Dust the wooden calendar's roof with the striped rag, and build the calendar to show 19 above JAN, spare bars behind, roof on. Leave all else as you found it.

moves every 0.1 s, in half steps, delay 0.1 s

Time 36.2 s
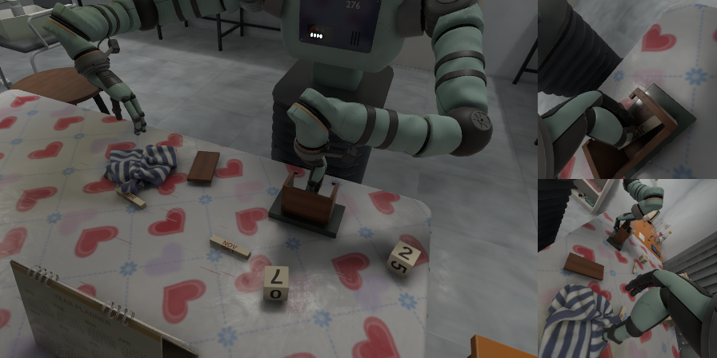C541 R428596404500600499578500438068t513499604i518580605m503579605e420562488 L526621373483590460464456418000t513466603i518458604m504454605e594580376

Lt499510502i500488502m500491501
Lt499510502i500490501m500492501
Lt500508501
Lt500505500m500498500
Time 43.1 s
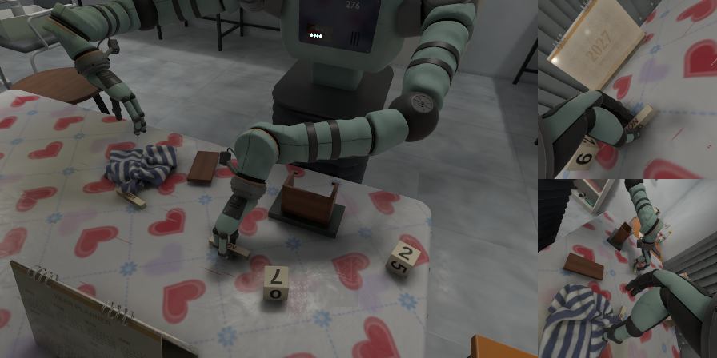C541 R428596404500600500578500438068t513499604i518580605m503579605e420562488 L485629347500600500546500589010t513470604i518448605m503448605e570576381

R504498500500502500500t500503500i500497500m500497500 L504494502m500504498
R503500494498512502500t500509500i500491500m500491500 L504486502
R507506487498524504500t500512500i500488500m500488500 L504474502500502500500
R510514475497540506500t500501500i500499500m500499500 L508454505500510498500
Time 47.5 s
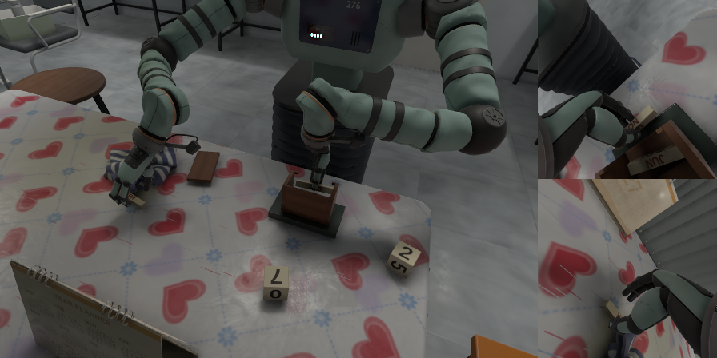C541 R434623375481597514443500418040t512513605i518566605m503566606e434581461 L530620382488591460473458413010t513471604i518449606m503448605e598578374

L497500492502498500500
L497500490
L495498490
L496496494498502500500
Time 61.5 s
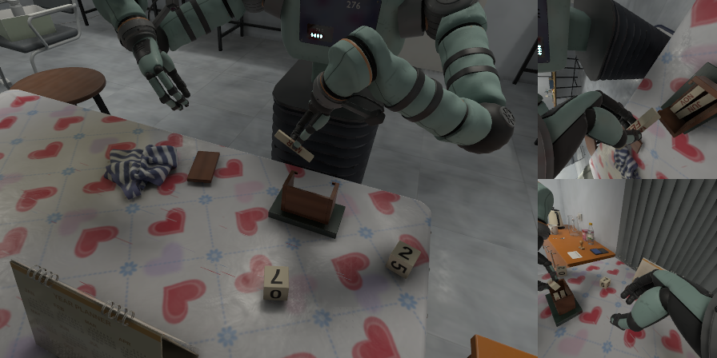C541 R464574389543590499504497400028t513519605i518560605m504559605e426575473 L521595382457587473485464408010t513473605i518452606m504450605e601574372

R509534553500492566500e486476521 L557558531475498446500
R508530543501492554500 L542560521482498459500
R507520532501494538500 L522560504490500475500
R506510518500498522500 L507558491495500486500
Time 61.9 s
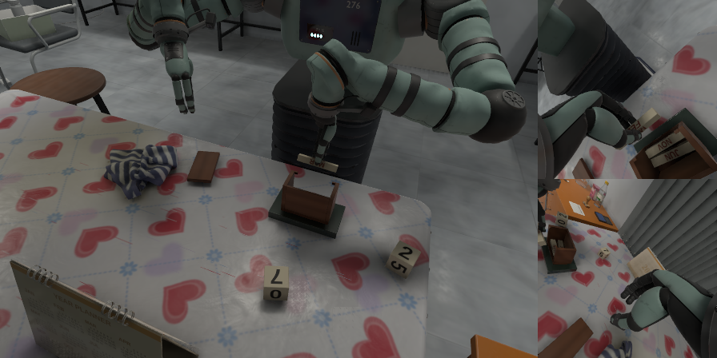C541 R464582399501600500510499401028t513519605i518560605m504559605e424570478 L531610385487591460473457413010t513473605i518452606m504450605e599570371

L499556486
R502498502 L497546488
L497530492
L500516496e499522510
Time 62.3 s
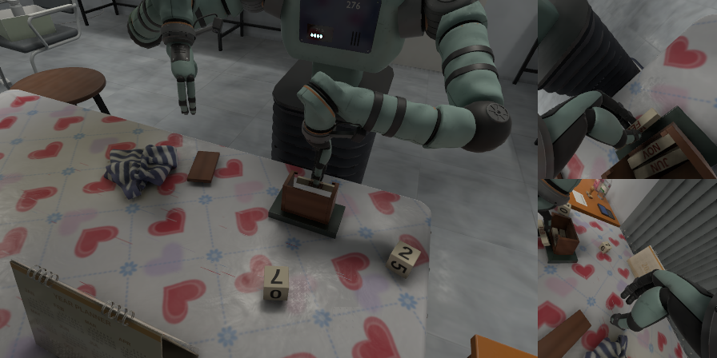C541 R464582399500600499510500401028t513519605i518560605m504559605e423570478 L531619382488591459473458413010t513473605i518452606m504450605e598577374

hold
hold
hold
hold
L500496504500492500500
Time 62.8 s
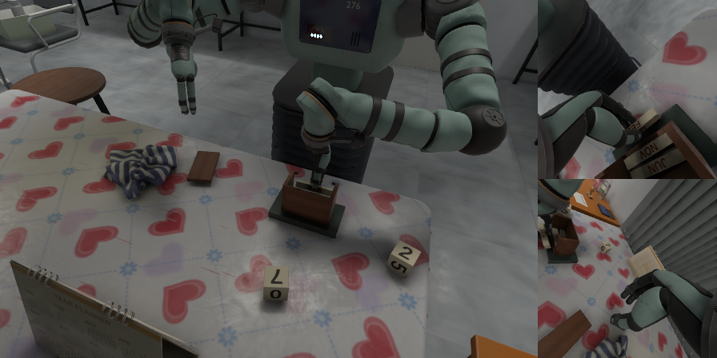C541 R464582399500600500510500401028t513519605i518560605m504559605e423570478 L531620382488591459473457414010t513473605i518452606m504450605e598578374

L500494504500486498500
L500496498500490498500
L499500494
L497500492
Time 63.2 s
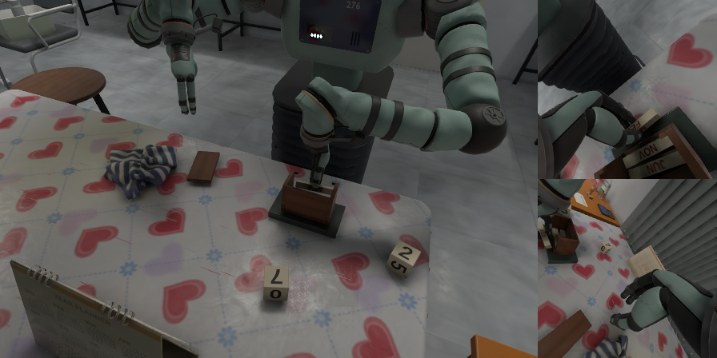C541 R464582399500600500510500401028t513519605i518560605m504559605e423570478 L530620382492591458479458412010t513473605i518452606m504450605e597577374

L495498490
L495496492498502500500
L498496496498504500500t503488496m499504498
L500496496500508500500
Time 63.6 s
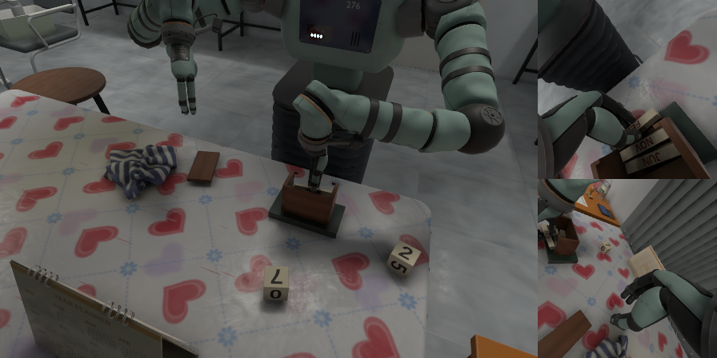C541 R464582399500600500510500401028t513519605i518560605m504559605e423570478 L529620380491590458478457412010t513473605i518452606m504450605e596577374

L499496494500512502500
L499498488500512502500
L499498484500510500500t501488496m501502499
L497496484
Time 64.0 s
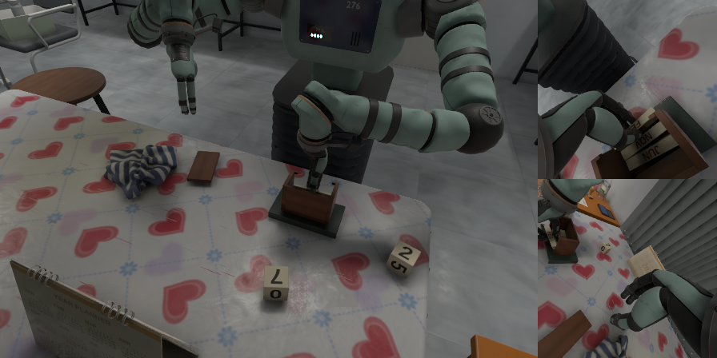C541 R464582399500600500510500401028t513519605i518560605m504559605e423570478 L528620377487591460470458414009t514473605i518451606m503450605e596577374

L497496486
hold
L500498500
L502498502
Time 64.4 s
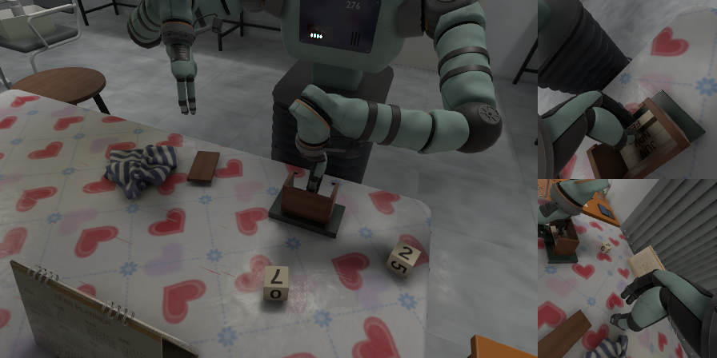C541 R464582399500600500510500401028t513519605i518560605m504559605e423570478 L527620375487591460470458415010t513473605i518451606m504450605e595577374

L502500504
L502500504
hold
hold
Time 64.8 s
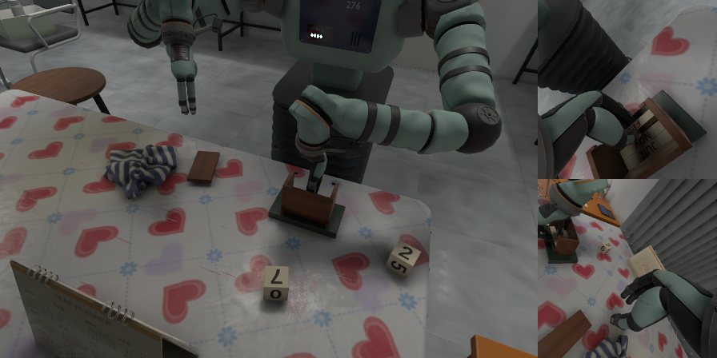C541 R464582399500600500510500401028t513519605i518560605m504559605e423570478 L527621376487590459470457415010t513473605i518451606m504450605e595577374

Lt501491498i500507498
Lt500497499i500502499m500501499
Lt500501500i500499500m500499500
Lt500501500m500498500
Lt500502500i500498500m500498500
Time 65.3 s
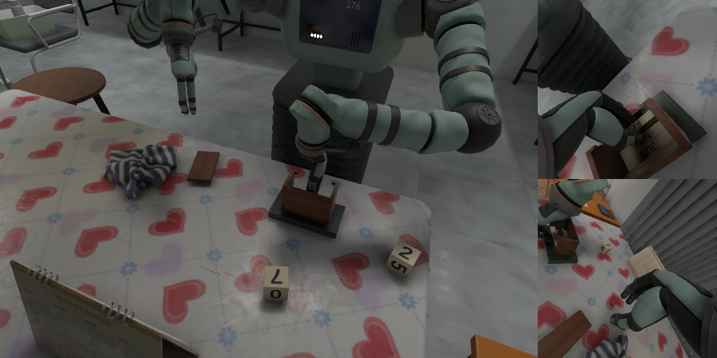C541 R464582399500600500510500401028t513519605i518560605m504559605e423570478 L528621376487590459470457415013t513475605i518450606m504448605e595577374

Lt500502500i500498500m500497500
Lt500504500i500496500m500496500
Lt500502499i500494499m500498500
Lm500499500
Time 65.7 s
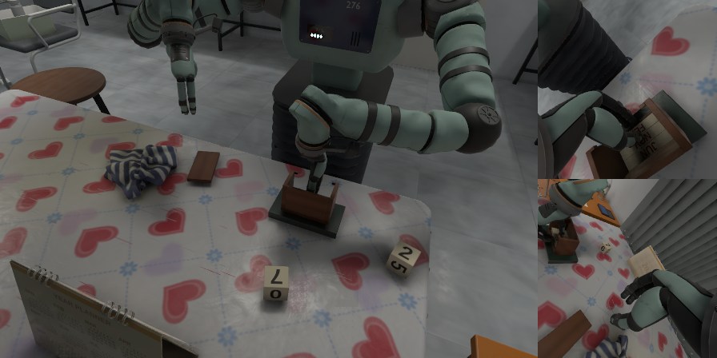C541 R464582399500600500510500401028t513519605i518560605m504559605e423570478 L528621376487590459470457415020t513477604i518445606m503445605e595577374

Li500498499
hold
L502494502m500499500
L502490502
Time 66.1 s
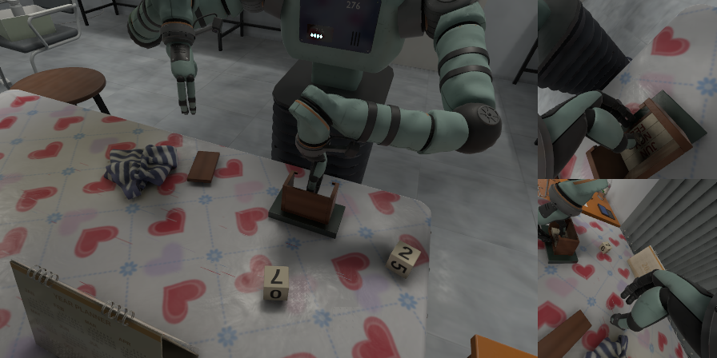C541 R464582399500600500510500401028t513519605i518560605m504559605e423570478 L528620376487591460470457415020t513477604i518444605m503445605e595577374

L502476502
L504460504
L507438511e501462484
L510422519e500448482
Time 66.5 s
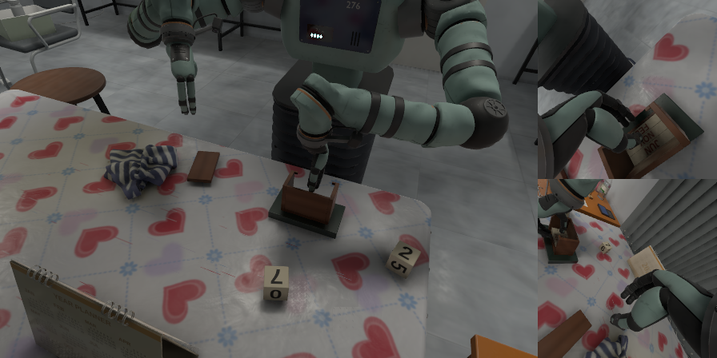C541 R464582399500600500510500401028t513519605i518560605m504559605e423570478 L528612377487590459470457415021t513477604i518444605m503444605e595571371

L510424519e501444484
L507438515e499454488
L505466508
hold
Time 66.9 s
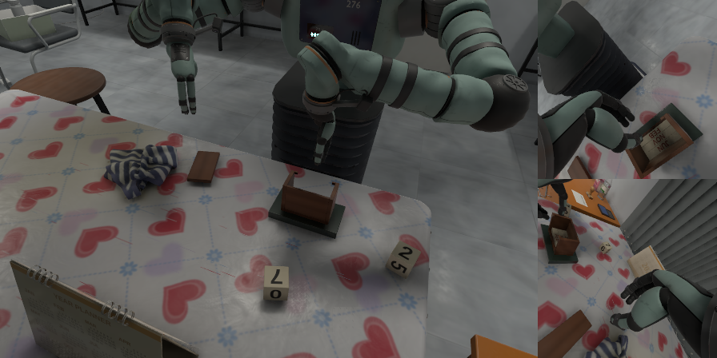C541 R464582400500600500510500401028t513519605i518560605m504559605e424570478 L529600380487590459470457415021t513477604i518444605m503444605e595561369

L502496500
hold
L504496502500498500500t499504500i500496500m500496500
L506496497502490498500t500510500i500490500m500490500
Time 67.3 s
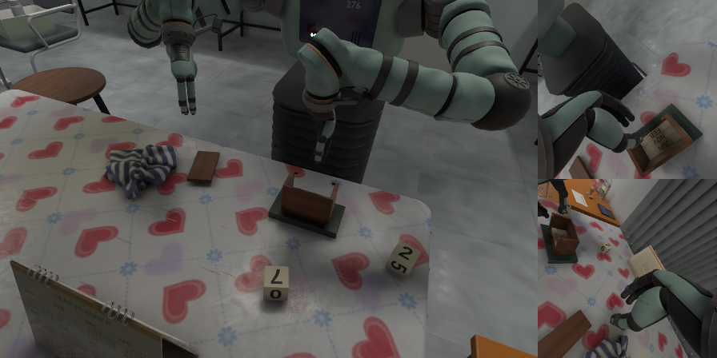C541 R464582399500600500510500401028t513519605i518560605m504559605e424570478 L530599380488591459471458414024t513479604i518442605m503442605e596561369

L511494489504478498500t500515500i500485500m500485500
L518492478506460496500t500518500i500483500m500483500
L526494472509444493500t500516500i500485500m500485500
L529496465511434491500
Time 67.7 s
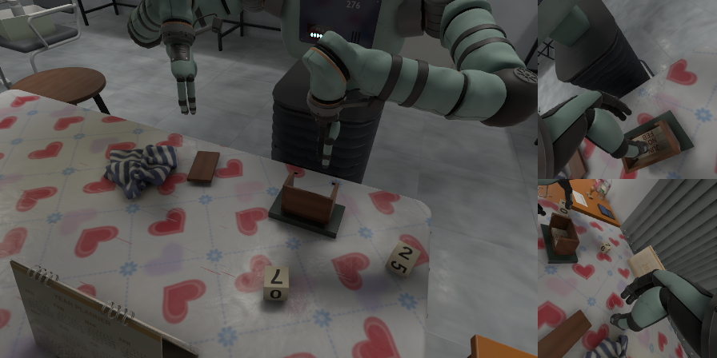C541 R464582399500600500510500401028t513519605i518560605m504559605e424570478 L533599375503593463495463407059t513496604i518425605m503425605e600558368

L531496463511432491500t500505500
L531496463511430493500e536496501
L531496463513430493500e538502503
L533498461514432497500
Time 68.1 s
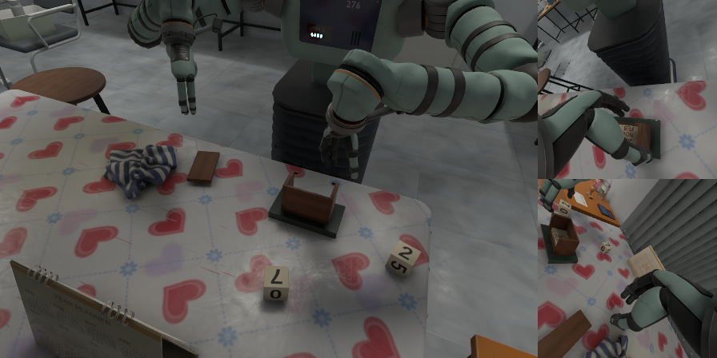C541 R464582399500600500510500401028t513519605i518560605m504559605e424570478 L541598366527595483548471417068t513501604i518420605m503420605e608556368

L535498461514432499500
L535496461514430501500
L535496461514430503500
L537498461512430505500
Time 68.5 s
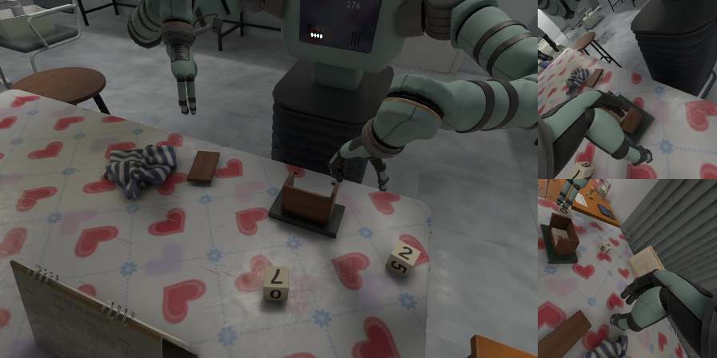C541 R464582399500600500510500401028t513519605i518560605m504559605e424570478 L548598359529596506582479446068t513501604i518420605m503420605e620556369

L537498463512430505500
L537498463513432507500
L537498463511432509500
L537498465509430511500
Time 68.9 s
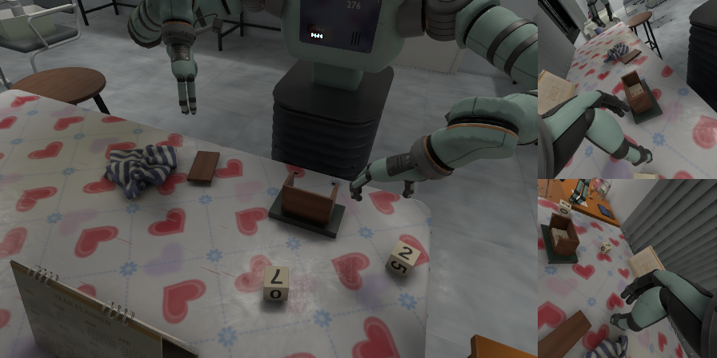C541 R464582399500600500510500401028t513519605i518560605m504559605e424570478 L555598351514595528599487495068t513501604i518420605m503420605e634555374

L539498467507430511500
L539502467507432513500
L537508467507432513500
L535524469505432514500
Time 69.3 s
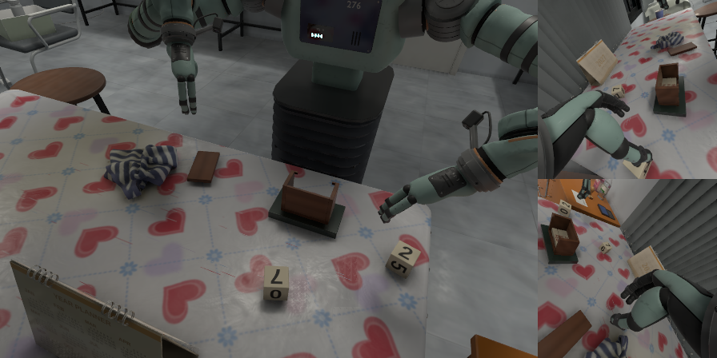C541 R464582399500600500510500401028t513519605i518560605m504559605e424570478 L563600343488593535588494546068t513501604i518420605m503420605e647554382

L534542471503438514500
L526554480501452510500
L517558489499468506500
L508546495498484504500
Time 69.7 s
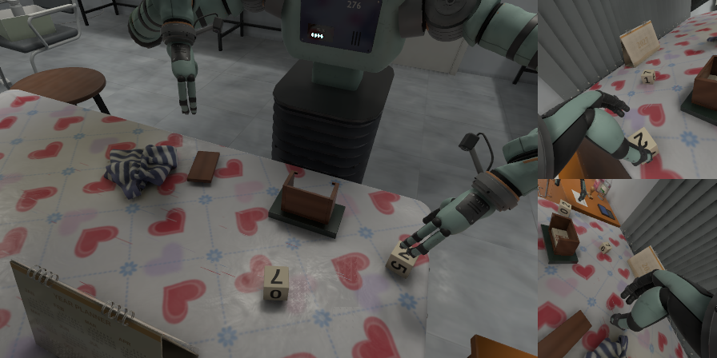C541 R464582399500600500510500401028t513519605i518560605m504559605e424570478 L568611337469591528565499576068t513501604i518420605m503420605e654556388

L502530500
L500514502
hold
hold
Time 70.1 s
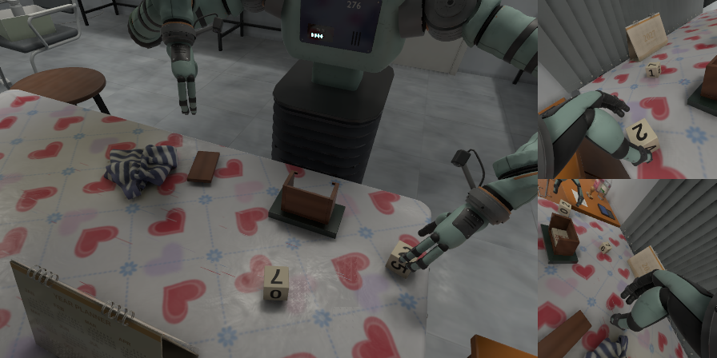C541 R464582399500600500510500401028t513519605i518560605m504559605e424570478 L569616337467591527564500577068t513501604i518420605m503420605e653558388

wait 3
L498496502
hold
L498496502
hold
hold
L500522502t500495500i500503500m500503500
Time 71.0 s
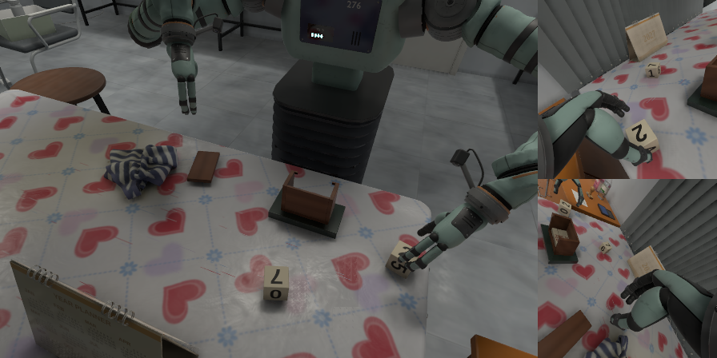C541 R464582399500600500510500401028t513519605i518560605m504559605e424570478 L568615337467591527564500577068t513501604i518420605m503420605e653558388

L500544502t500493500i500505500m500505500
L500540502500498500500t500493500i500506500m500505500
L502526502t500493500i500506500m500505500
L500510502t500494500i500506500m500505500
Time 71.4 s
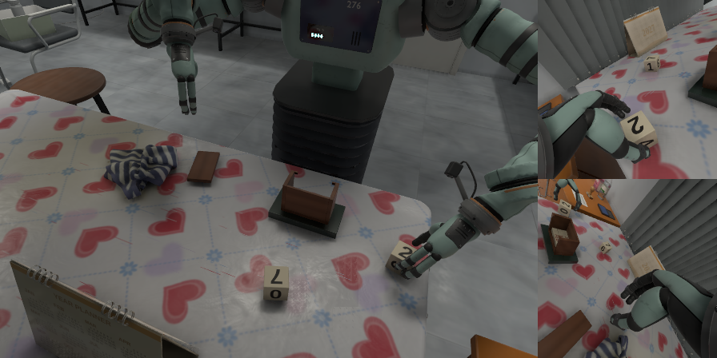C541 R464582399500600500510500401028t513519605i518560605m504559605e424570478 L568624337467591527563500577055t513494604i518427605m503426605e652563388

L500500502t500494500i500505500m500505500
Lt500495500i500505500m500505500
Lt500496500i500505500m500505500
Lt500496500i500505500m500505500
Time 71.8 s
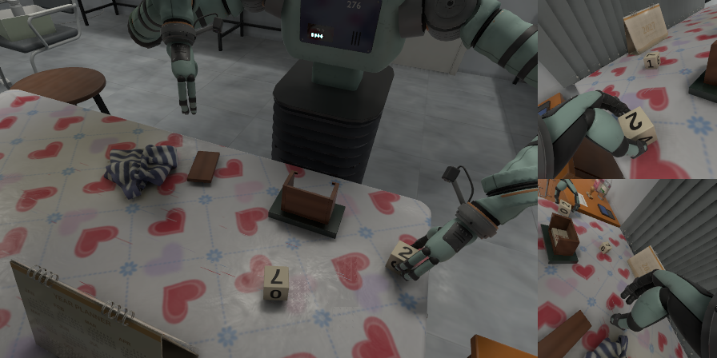C541 R464582399500600500510500401028t513519605i518560605m504559605e424570478 L568625337467591527563500577044t513488604i518432605m503431605e652564388

Lt500496500i500505500m500505500
Lt500501500i499500500m500505500
Lt500499500i500501500m500499500
Lt500494500i500503500m500500499
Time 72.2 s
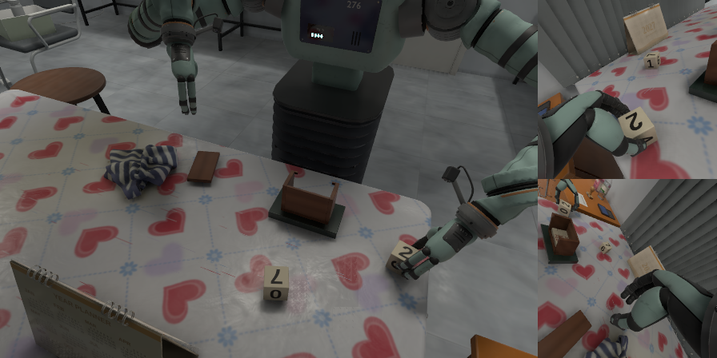C541 R464582399500600500510500401028t513519605i518560605m504559605e424570478 L568625337467591527563500577040t513488604i518435605m503435605e652564388

Lt500488499i500506499m500501499
Li500507499m500503499
Lt501489499i500508499m500505500
hold
Lt501490498
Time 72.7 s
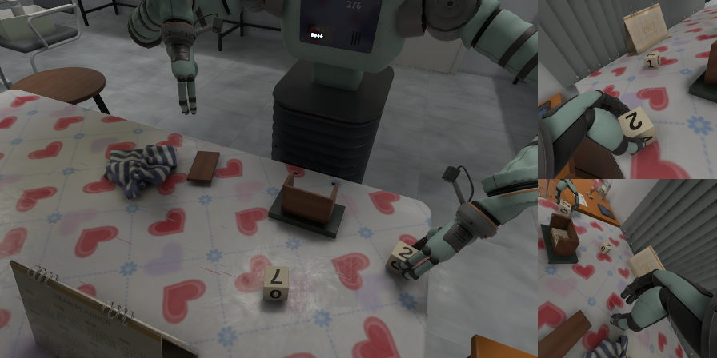C541 R464582399500600500510500401028t513519605i518560605m504559605e424570478 L568625337467591527563500577038t513486605i518436605m503435605e652564388

Lt501489498i499508499
hold
R502498502502498502500t500498500i500502500m500502500 L500496502
R512496497504490506500t500492500i500507500m500508500 L500488502
R523496490509480509500t500487500i500513500m500513500 L498476502502500500500
R541496482517468517500t500483500i500516500m500517500 L486460505508498503500
